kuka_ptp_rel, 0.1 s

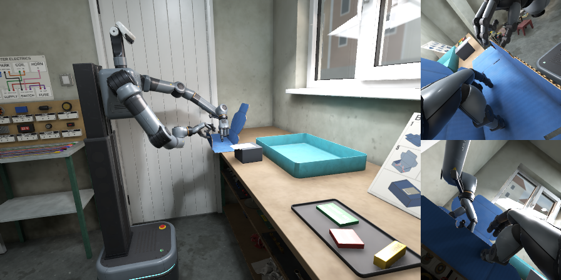R joints 28 13 -76 80 -64 -69 105, 527 120 882, 79 9 -61, 60 8 79, 40, tips 17 18 124, 26 75 124, 6 75 124, -13 40 66. L joints 74 40 -128 38 2 64 61, 627 214 818, -1 0 -100, 7 100 0, 50, tips 17 -1 124, 28 -91 125, 6 -44 75, -13 -40 67. Torso joints 677. Base. Camera 275 -1329 1192, 16 96 -23, 98 -18 -6

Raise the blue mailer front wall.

R: PTP_REL {A1 0.73, A2 -0.95, A3 0.15, A4 -2.82, A5 -1.03, A6 -0.25, A7 1.90}
R: GRIP(32.3)
L: GRIP(34.7)
